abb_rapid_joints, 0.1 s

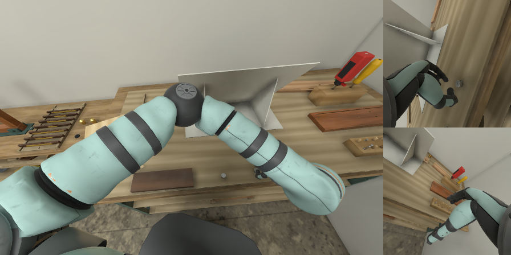R joints 67 145 -53 121 143 -59 18, 350 -459 285, 0 0 -100, 100 0 0, 81, tips 13 -10 103, 18 89 104, 3 90 105. L joints 106 0 -89 92 108 -129 154, 377 -124 39, 0 31 -95, -100 0 0, 10, tips 14 -23 90, 15 -54 91, 5 -38 54. Torso joints 206. Base. Head 15 42. Camera 161 19 481, 59 19 -78, 26 -97 -5
T_ROB_R: MoveAbsJ [66.5,144.7,-53.4,121.2,142.6,-58.9,18.0], vmax, fine, tool0;
T_ROB_R: g_MoveTo 80.6;
T_ROB_R: Set_thumb [12.6,-10.3,103.3];
T_ROB_R: Set_index [17.8,89.0,104.3];
T_ROB_R: Set_middle [3.4,89.6,105.3];
T_ROB_L: MoveAbsJ [106.1,0.5,-88.5,91.9,108.1,-129.0,153.7], vmax, fine, tool0;
T_ROB_L: g_MoveTo 10.0;
T_ROB_L: Set_thumb [14.3,-23.0,89.8];
T_ROB_L: Set_index [14.7,-53.6,91.2];
T_ROB_L: Set_middle [5.4,-37.5,53.6];
Set_torso [205.9];
Set_base [0.0,0.0,0.0];
Set_head [15.0,42.0];

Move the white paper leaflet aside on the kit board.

T_ROB_R: MoveAbsJ [66.4,144.5,-53.5,121.2,142.4,-58.8,18.1], vmax, fine, tool0;
T_ROB_L: MoveAbsJ [108.2,1.4,-87.3,92.7,110.8,-129.9,154.0], vmax, fine, tool0;
T_ROB_L: g_MoveTo 10.3;
T_ROB_L: Set_thumb [14.3,-22.2,90.0];
T_ROB_L: Set_index [14.7,-55.5,91.2];
T_ROB_L: Set_middle [5.4,-36.8,58.9];
